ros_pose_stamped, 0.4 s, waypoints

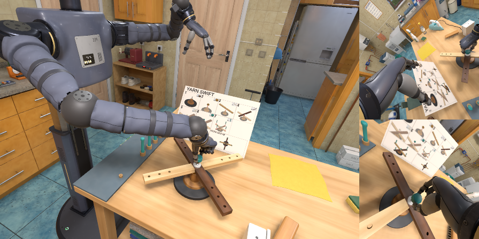R 627 -19 147, 1 0 -100, 17 99 0, 14, tips 15 28 124, 16 69 125, 6 45 63, -10 42 56, -22 41 51. L 477 262 479, 0 0 -100, -100 0 0, 96, tips 15 12 123, 21 -106 124, 4 -106 125, -13 -107 122, -28 -104 102. Base. Camera 752 -606 648, -31 81 -50, 91 40 8
right_pose: {position: {x: 0.6272, y: -0.0194, z: 0.1472}, orientation: {x: 0.085, y: 0.996, z: 0.000, w: 0.002}}
right_gripper: {position: 0.0142}
right_thumb: {thumb_x: 0.0155, thumb_y: 0.0276, thumb_z: 0.1241}
right_index: {index_x: 0.0156, index_y: 0.0690, index_z: 0.1250}
right_middle: {middle_x: 0.0062, middle_y: 0.0448, middle_z: 0.0631}
right_ring: {ring_x: -0.0104, ring_y: 0.0424, ring_z: 0.0560}
right_little: {little_x: -0.0220, little_y: 0.0412, little_z: 0.0509}
left_pose: {position: {x: 0.4769, y: 0.2623, z: 0.4789}, orientation: {x: 0.707, y: -0.707, z: 0.000, w: 0.000}}
left_gripper: {position: 0.0960}
left_thumb: {thumb_x: 0.0151, thumb_y: 0.0120, thumb_z: 0.1231}
left_index: {index_x: 0.0211, index_y: -0.1056, index_z: 0.1242}
left_middle: {middle_x: 0.0040, middle_y: -0.1062, middle_z: 0.1253}
left_ring: {ring_x: -0.0125, ring_y: -0.1069, ring_z: 0.1215}
left_little: {little_x: -0.0281, little_y: -0.1044, little_z: 0.1022}
base: {forward: 0.0000, left: 0.0000, turn_left: 0.000}

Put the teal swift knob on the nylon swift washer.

right_pose: {position: {x: 0.6269, y: -0.0186, z: 0.1403}, orientation: {x: 0.084, y: 0.996, z: 0.001, w: 0.002}}
right_gripper: {position: 0.0001}
right_thumb: {thumb_x: 0.0163, thumb_y: 0.0428, thumb_z: 0.1198}
right_index: {index_x: 0.0174, index_y: 0.0531, index_z: 0.1210}
right_middle: {middle_x: 0.0062, middle_y: 0.0446, middle_z: 0.0632}
right_ring: {ring_x: -0.0107, ring_y: 0.0426, ring_z: 0.0557}
right_little: {little_x: -0.0215, little_y: 0.0412, little_z: 0.0509}
left_pose: {position: {x: 0.4771, y: 0.2624, z: 0.4789}, orientation: {x: 0.707, y: -0.707, z: 0.000, w: 0.000}}
